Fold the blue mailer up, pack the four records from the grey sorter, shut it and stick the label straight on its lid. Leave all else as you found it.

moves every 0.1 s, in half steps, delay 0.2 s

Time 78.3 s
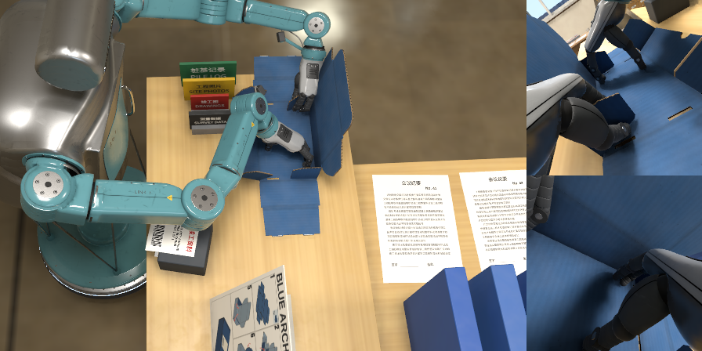C565 R541858429502600500595499468090t515495625i521599625m505601625e489802370 L548858466481596480485517597000t521459623i520447626m504452622e489816513

R496450490504510504500t500499500m499498501
R494426486506518504500t496497500m500498500
R492412482510526506500t495497500m500498500e510458484
R493408468514534508500e509456476
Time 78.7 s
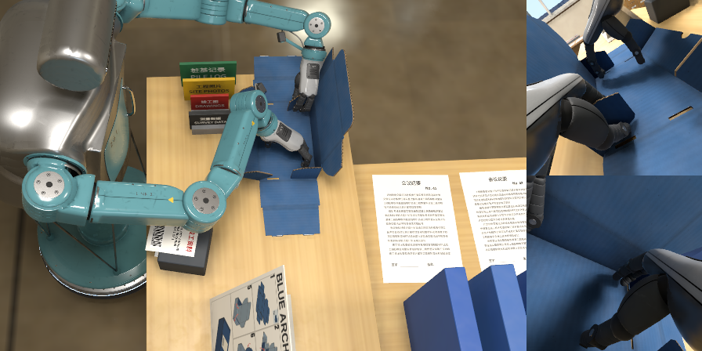C565 R539852428500600501593501464088t520498625i521599625m504602626e490801368 L548858466481596480485517597000t522459623i520446626m504452622e489816514

R497416448516542508500t498499500e507448460
R500438426518548510500e505442442
R508470406520550510500e498444426
R514496394520552512500e488456414
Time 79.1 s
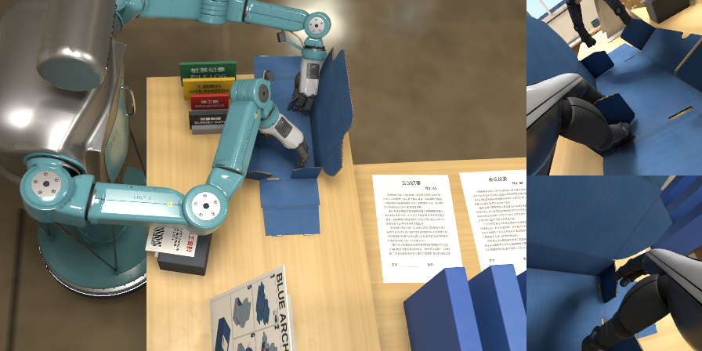C565 R537834422498599511583508444090t516494625i521599625m504600626e492792362 L548858466481596480485517597000t522459623i520446626m504452622e489816514

R516506388520552512500e480478412
R516512392520550510500e476502421
R514524400518546510500e474518431
R512540422514536508500
